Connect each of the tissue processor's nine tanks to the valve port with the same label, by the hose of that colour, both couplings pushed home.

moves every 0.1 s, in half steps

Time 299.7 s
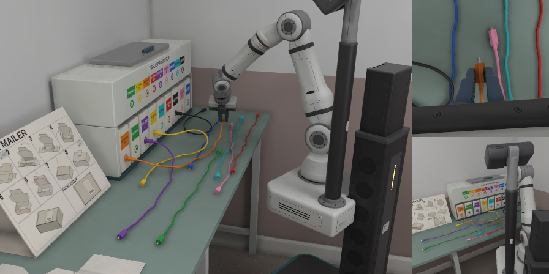C521 R519666740508586550599500485014e577554671

R459408442500456500500
R456410439498454501500
R453412436498454501500
R451414434500454500500
R449418431500454500500
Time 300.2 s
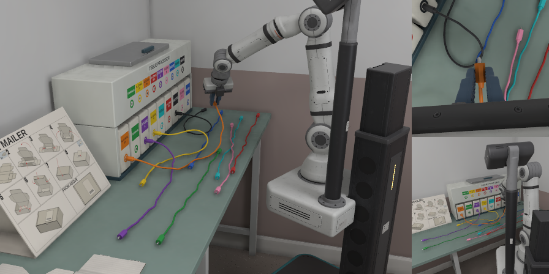C521 R507641723486586548596500528014e592550659

R447422429500454500500
R443430424500454500500
R437438420499454498500
R433450415500452500500
R430462412498452501500
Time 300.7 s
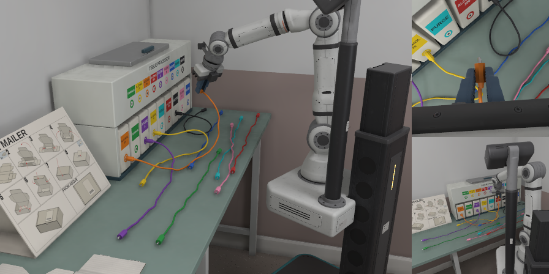C521 R492623703468586539576499564014e598549655

R425476409498452501500
R420488411498454501500
R410498420500454500500
R404502435500454500500
R404504465498458501500
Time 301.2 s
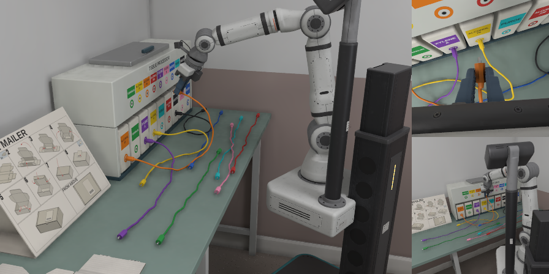C521 R473620683456587525548499588014e587550656

R411506492499466503500
R431506508499476503500
R453504510500486500500
R477500506
hold
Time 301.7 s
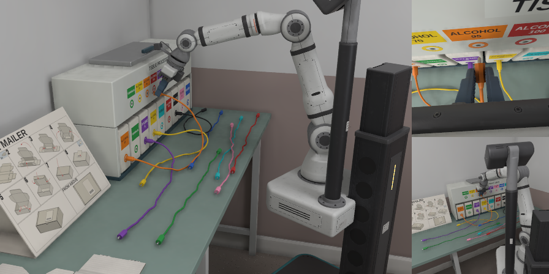C521 R455621682452587513526500596014e574554658

hold
hold
hold
R496500501499500498500
R492500503499500496500
